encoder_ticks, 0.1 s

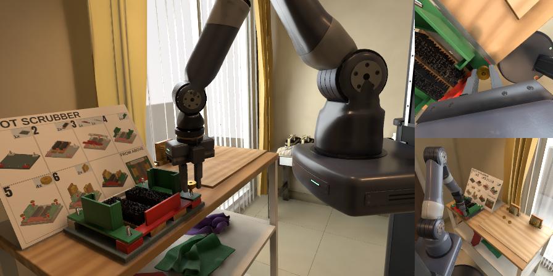R joints 1 43 107 -15 28 -105, 441 -32 68, 5 -12 -99, -89 -45 1, 26. Torso joints 536. Base. Camera 417 587 314, -4 -98 -20, -100 5 -6
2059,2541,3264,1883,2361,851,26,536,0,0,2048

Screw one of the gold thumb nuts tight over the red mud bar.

2061,2543,3263,1883,2359,850,0,536,0,0,2048
